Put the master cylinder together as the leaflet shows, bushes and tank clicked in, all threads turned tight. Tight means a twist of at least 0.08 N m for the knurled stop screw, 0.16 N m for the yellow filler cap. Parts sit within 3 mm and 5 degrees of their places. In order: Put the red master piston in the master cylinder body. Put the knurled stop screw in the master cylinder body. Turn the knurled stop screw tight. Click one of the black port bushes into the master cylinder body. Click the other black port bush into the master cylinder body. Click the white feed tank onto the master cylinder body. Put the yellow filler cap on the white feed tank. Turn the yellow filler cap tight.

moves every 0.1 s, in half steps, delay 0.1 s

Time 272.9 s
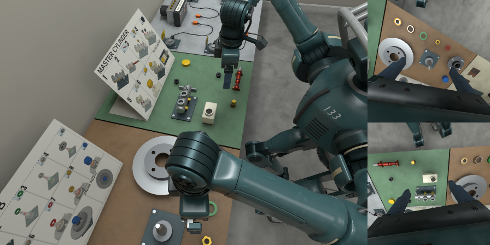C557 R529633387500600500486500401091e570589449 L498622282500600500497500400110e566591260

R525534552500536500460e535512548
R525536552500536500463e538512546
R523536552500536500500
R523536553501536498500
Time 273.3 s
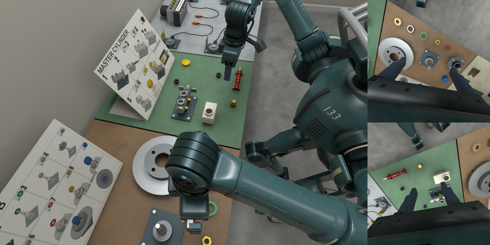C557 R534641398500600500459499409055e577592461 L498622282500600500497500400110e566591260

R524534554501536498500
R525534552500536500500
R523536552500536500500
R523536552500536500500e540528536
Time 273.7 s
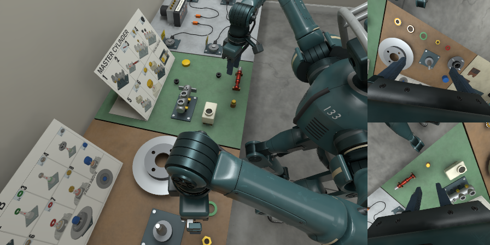C557 R539649410500600499435499424036e585599471 L498622282500600500497500400110e566591260

R523536552500536500500e540534536
R523536552500536500500e533552538
R523538552501538498500e533558538
R523538552503538499500
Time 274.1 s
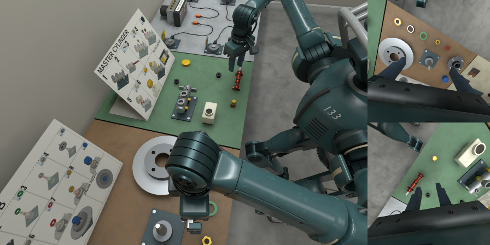C557 R544657422500600499417499445036e593608480 L498622282500600500497500400110e566591260

R523536552502536501500
R524536550500536500500
R523538552500536500500
R523538552500536500500
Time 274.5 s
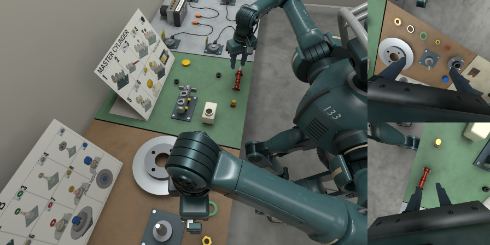C557 R550665434500600499404500471036e602621487 L498622282500600500497500400110e566591260

R523538552501536498500
R522538549503536499500
R522540549502536501500
R522540549500536500500e551558502
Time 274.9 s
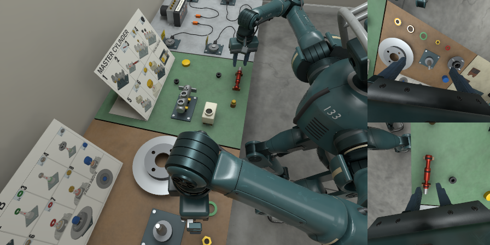C557 R555674445500600500400500499036e613636490 L498622282500600500497500400110e566591260

R522540545500534500500e547542494
R515534534503528499500
R507526520502518501500
R503514510500508500500
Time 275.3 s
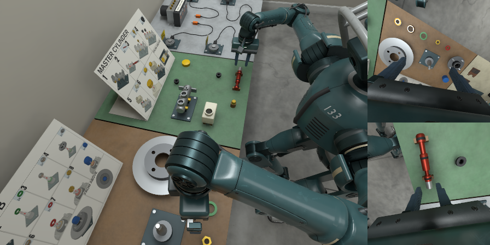C557 R559682455500600500403500524036e623646490 L498622282500600500497500400110e566590260

hold
hold
hold
R500518500
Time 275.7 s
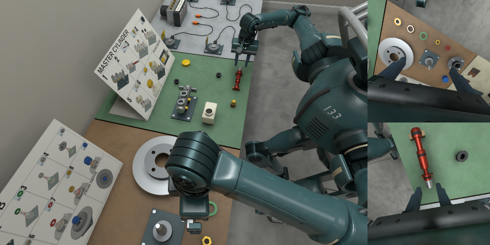C557 R560684456500600500404500528036e624648490 L498622282500600500497500400110e566591260

R502538501500502500500e511500498
R502546501e515500499
R499544502
R499526502
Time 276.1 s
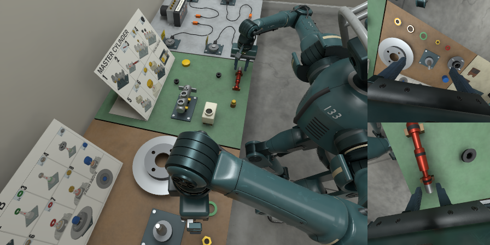C557 R560692456500600500404500528036e626648489 L498622282500600500497500400110e566591260

hold
hold
R500500500500500500475
hold
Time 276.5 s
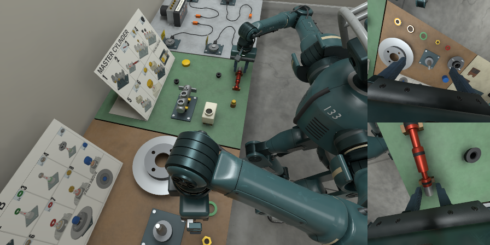C557 R560694456500600500404500528036e627648489 L498622282500600500497500400110e566591260

hold
hold
hold
hold
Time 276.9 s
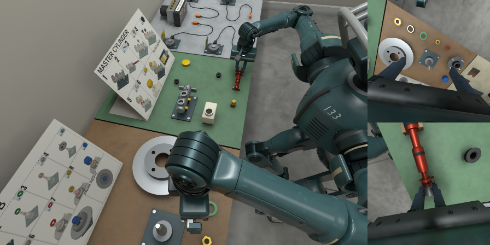C557 R560694456500600500404500528020e627648489 L498622282500600500497500400110e566591260

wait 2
R500480500
R497458501
R480438503
R457428507
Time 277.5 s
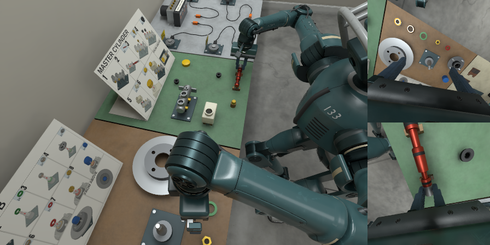C557 R559688456500600500404500528020e626647489 L498622282500600500497500400110e566591260

R427444511
R405470513
R395490512
R394504509
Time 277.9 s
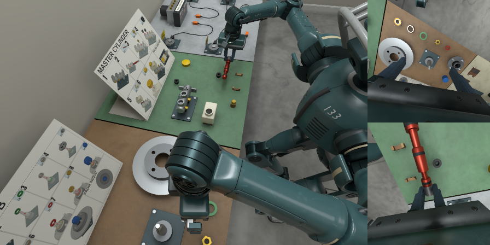C557 R542678459501600500404501528020e612636490 L498622282500600500497500400110e566591260

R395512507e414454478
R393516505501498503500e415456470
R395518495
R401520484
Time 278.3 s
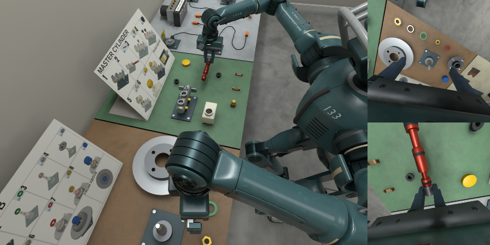C557 R518681460500600500404500528020e592626485 L498622282500600500497500400110e566591260

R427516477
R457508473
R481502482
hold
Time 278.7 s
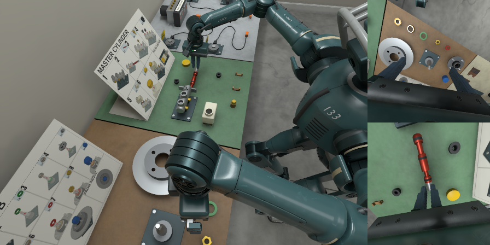C557 R504683454500600500404500527011e577623478 L498622282500600500497500400110e566591260

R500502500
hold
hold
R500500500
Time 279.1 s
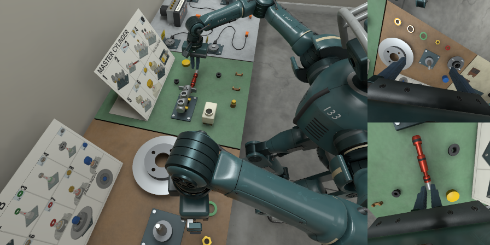C557 R504683454500600500404500527011e576623477 L498622282500600500497500400110e566591260

R500500500500500500525
R504496506
R508492514
R508502514
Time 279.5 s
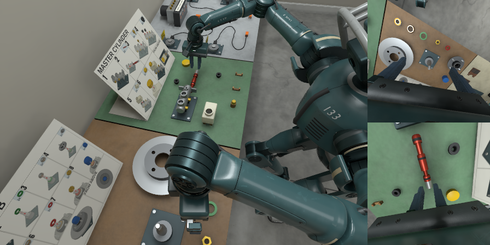C557 R505683455500600500404500527028e577623477 L498622282500600500497500400110e566591260

R505518510
R502518505
hold
hold
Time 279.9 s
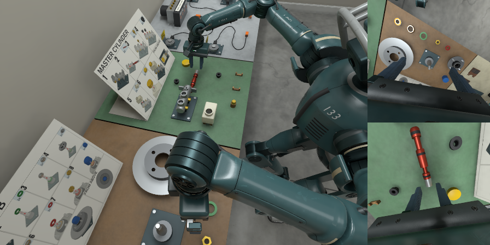C557 R506685457500600500404500527036e578624478 L498622282500600500497500400110e566591260

R501520498
R501542498498498499500
R502550501
R502544501
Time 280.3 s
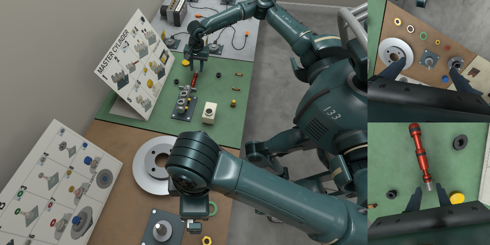C557 R506691456500600500404500527036e578626479 L498622282500600500497500400110e566591260

R501526498
hold
hold
R500500500500500500475
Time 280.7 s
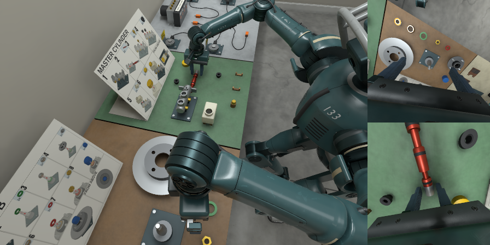C557 R506696456500600500404500527036e577628479 L498622282500600500497500400110e566591260

hold
hold
hold
hold
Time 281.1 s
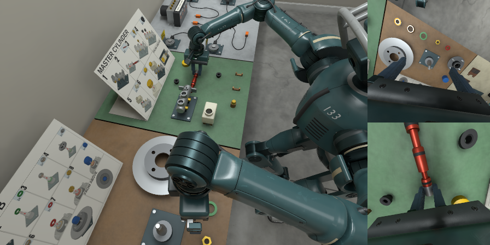C557 R506696456500600500404500527021e577628479 L498622282500600500497500400110e566591260

hold
R497490497
R496480494
R495474492
R497474492
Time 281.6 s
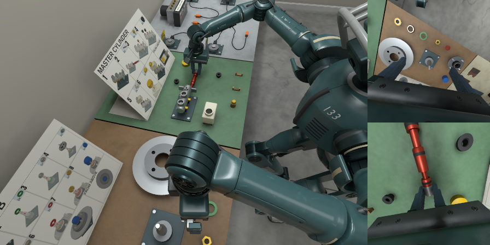C557 R505693456500600500404500527021e577627478 L498622282500600500497500400110e566591260

R497474492
R495474492
R495474492
R495476490
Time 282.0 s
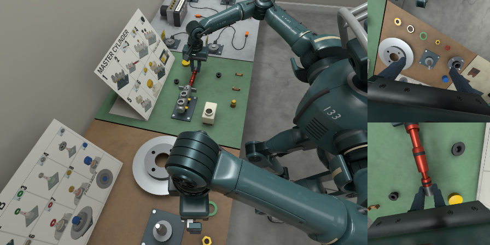C557 R504687454500600500404500527021e576625478 L498622282500600500497500400110e566591260

R494480487
R494484483e491486490
R491492478
R490496470
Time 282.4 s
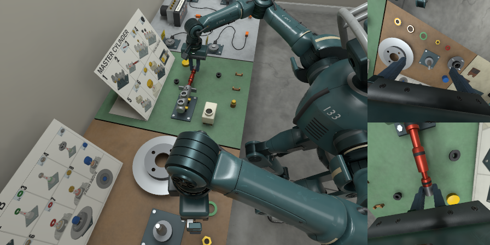C557 R503683450500600500404500527021e575623476 L498622282500600500497500400110e566591260

R488500459
R486500448
R485498443
R484498445
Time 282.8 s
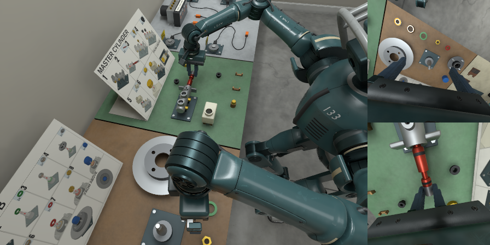C557 R500683440500600500404500527021e570622472 L498622282500600500497500400110e566591260

R484500447
R484498447
R486498452497502501500
R488498459
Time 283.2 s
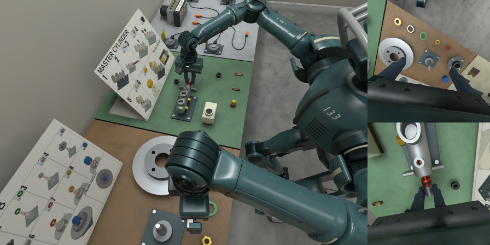C557 R497683429500600500404500527021e563621466 L498622282500600500497500400110e566591260

R489498466e482490478
R491498473
R497498492
R499498497
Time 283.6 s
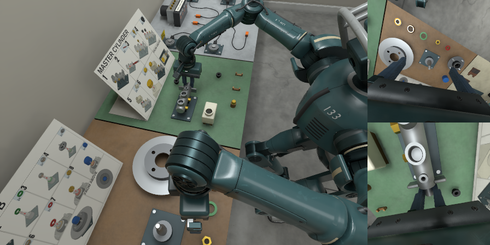C557 R495683423500600499404500528021e560619462 L498622283500600500497500400110e566591260

R500498500
hold
hold
R498498499500500500510
hold
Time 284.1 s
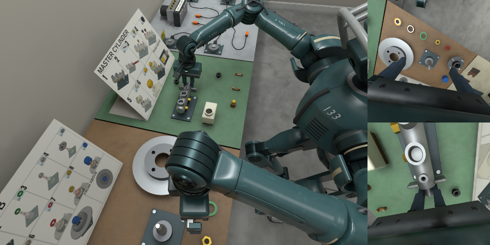C557 R495684423500600499404500528021e560619462 L498622282500600500497500400110e566591260

hold
hold
R502496501
R500480500
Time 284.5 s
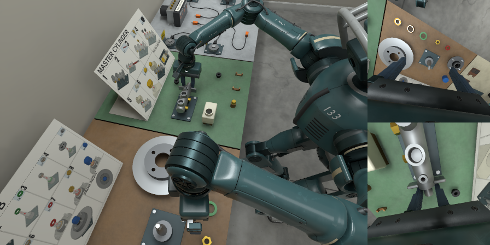C557 R495683423500600499404500528031e560619462 L498622282500600500497500400110e566591260

R503458499500498500500
R513434494500490500500
R530424490500482500503
R558444477500474500500
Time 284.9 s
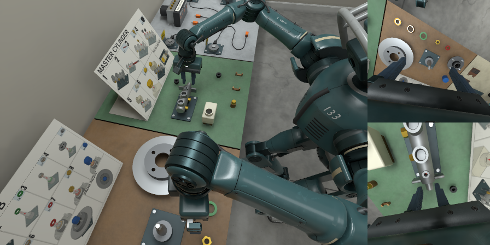C557 R496674423500600499403500524031e561616462 L498622282500600500497500400110e566591260

R586476466500468500500
R598500460500466500500e537492531
R601516459501466498500e532496527
R598528460501464498500e526504523
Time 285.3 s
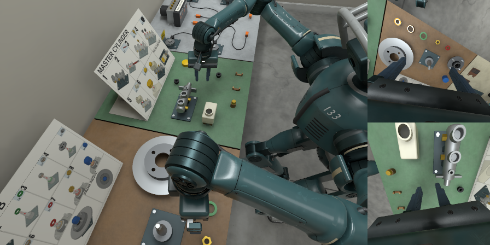C557 R513667416499600499400499502034e569613468 L498622282500600500497500400110e566591260

R596538461501464498500
R594544461501466498500
R589548463500468500500
R566544473498474499500
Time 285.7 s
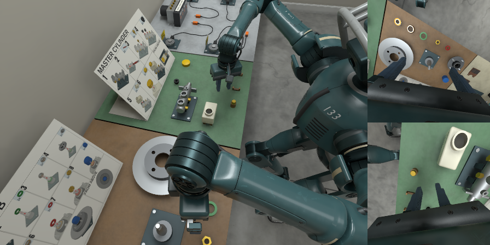C557 R534674407500600501403500475034e573614472 L498622282500600500497500400110e566591260

R538536484499482497500
R518522492
hold
R500500500500500500500
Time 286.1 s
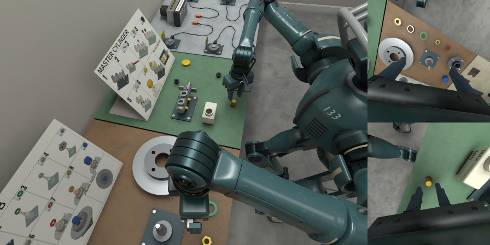C557 R544682403500600500408500462034e572617473 L498622282500600500497500400110e566591260

hold
R500502500
R500514500e499498497
R500528500
R498534499
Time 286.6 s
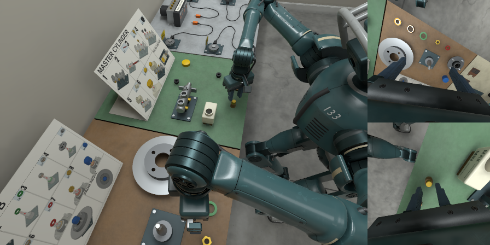C557 R545683403500600500408500462034e572617473 L498622282500600500497500400110e566591260

R498532499
R500520500
hold
hold
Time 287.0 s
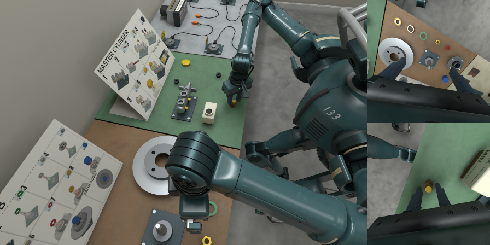C557 R544690403500600500408500462034e571619472 L498622282500600500497500400110e566591260

R500500500500500500477
hold
hold
hold
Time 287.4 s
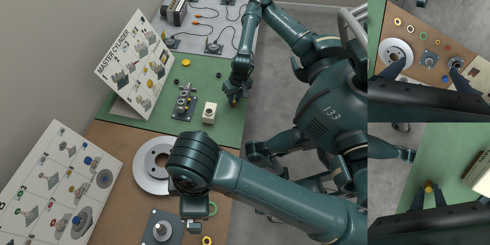C557 R544690403500600500408500462019e571619472 L498622282500600500497500400110e566591260

hold
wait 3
R500478500
R497456501500498500500
R486438503500490500500
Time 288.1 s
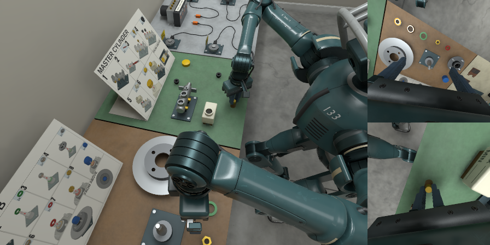C557 R544688403500600500408500462016e571619472 L498622282500600500497500400110e566591260

R467430507500482500500
R440434512500472500500e497478490
R418444518500466500500e486482482
R407452520500464500500e477488476
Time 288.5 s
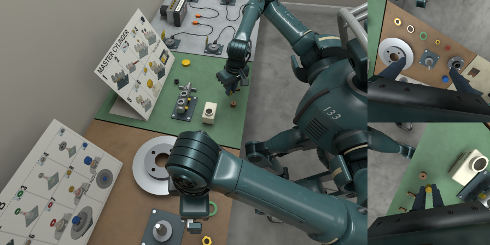C557 R537674405500600500414500449016e572614472 L498622282500600500497500400110e566591260

R402460521500462500500e470494472
R397466523500462500500e467496468
R395472522501462503500
R395484522501462503500
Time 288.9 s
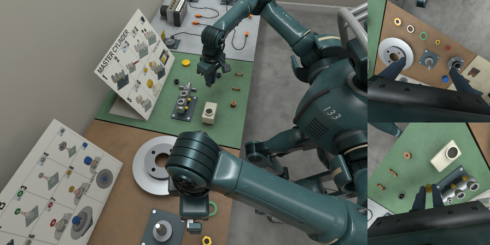C557 R515664409501600499431500427016e566613465 L498622282500600500497500400110e566591260

R400498522501464503500
R427516517500472500500
R458526510501480503500
R482520504501490503500
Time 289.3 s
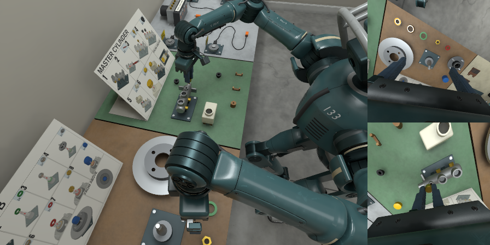C557 R495663414501600499452500412016e557615456 L498622282500600500497500400110e566591260

hold
hold
hold
R502510501
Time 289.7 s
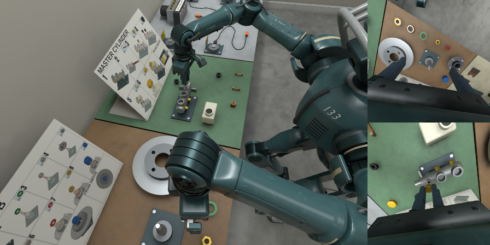C557 R493666414500600500456500410016e556616456 L498622282500600500497500400110e566591260

R502520501
R500526500
R498524499
R500522500
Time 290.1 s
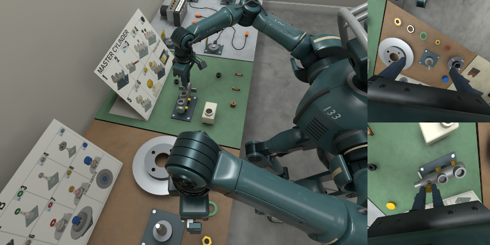C557 R493670414500600500456500410016e556618456 L498622282500600500497500400110e566591260

R500520500500506500500
R500512500500544500500e501494498
R500504500500586500500
R502504501500604500500
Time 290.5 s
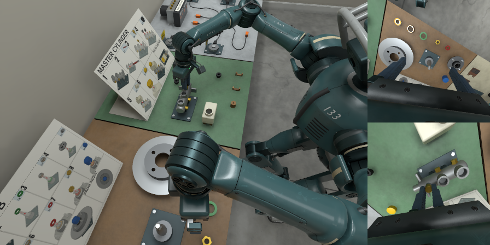C557 R493673414500600500444500417016e556619456 L498622282500600500497500400110e566591260

R500504500500606500500
R500504500500606500500
R500504500500606500500e502484494
R500504500500606500500
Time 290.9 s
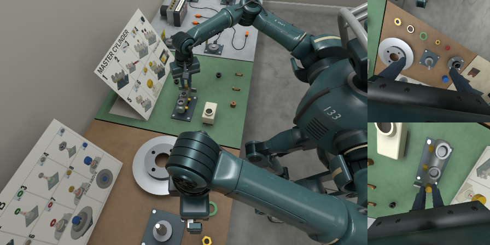C557 R493673414500600500402500483016e556617456 L498622282500600500497500400110e566591260

R500504500500608500500
R500504500500608500500
R500504500500608500500
R500504500500606500500
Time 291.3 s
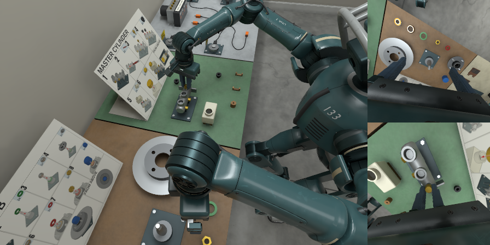C557 R493673414500600500420500559016e557614455 L498622282500600500497500400110e566591260

R500504500500606500500e501484492
R500504500500608500500
R499504502500608500500
R499504502500606500500
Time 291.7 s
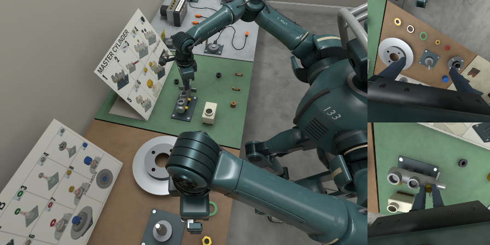C557 R493673414500600500488500599016e557611454 L498622282500600500497500400110e566591260

R499506502500608500500e501484492
R499506502500608500500
R499506502500608500500
R499506502501608498500e499500497
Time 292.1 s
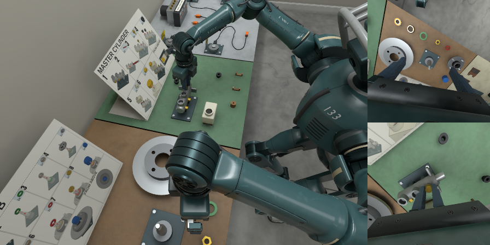C557 R493673414500600500564500577016e558608452 L498622282500600500497500400110e566591260

R499506502501608498500
R499506502500608500500e499502502
R499506502500608500500
R501506503500606500500
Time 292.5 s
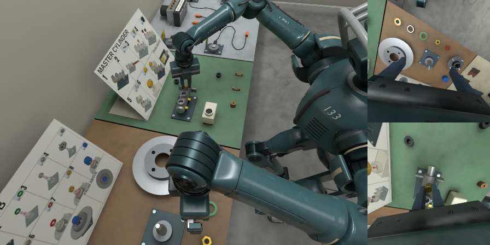C557 R493673414500600500600500506016e558607452 L498622282500600500497500400110e566591260

R501506503501600498500
R501506503501562498500
R501506503501522498500
hold
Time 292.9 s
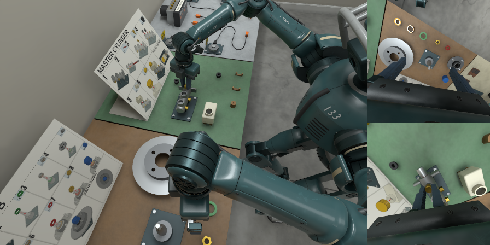C557 R493673414500600500582500443016e558605451 L498622282500600500497500400110e566591260

hold
R500500500500500500500
hold
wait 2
R499502502500496500510
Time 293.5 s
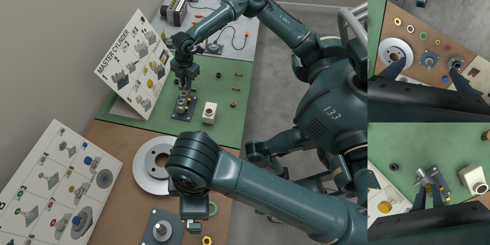C557 R493673414500600500581500442016e558605451 L498622282500600500497500400110e566591260

R501504503500486500506
R501506503501452498500
R500502500500414500500
R500500500500398500500
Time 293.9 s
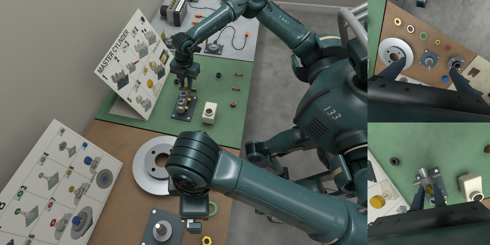C557 R493674414500600500594500465022e558607451 L498622282500600500497500400110e566591260

R500500500500394500500
R500500500500394500500
R500500500500394500500
R500500500500396500500e499508504
